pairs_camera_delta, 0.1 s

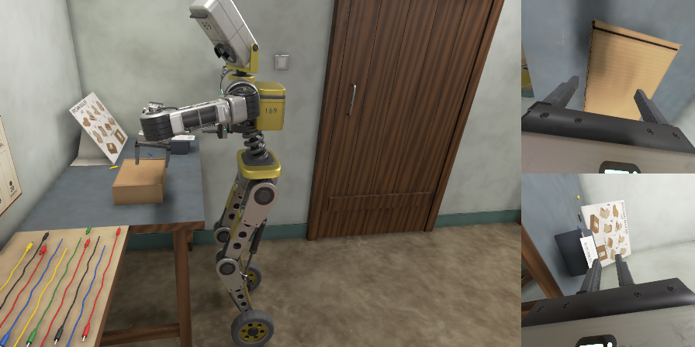R -299 -241 1774, -96 7 -27, 5 -91 -41, 26. L -424 -42 1311, -19 90 39, -97 -10 -24, 100. Base. Camera 657, 5 -91 -41

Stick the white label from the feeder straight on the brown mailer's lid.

R: position x=-1 y=+0 z=+0 rotation rx=+0.1 ry=+0.0 rz=+0.0 | L: position x=-38 y=-8 z=-30 rotation rx=+0.7 ry=+1.5 rz=-3.2 | base forward=+0 left=+0 turn_left=+0.0
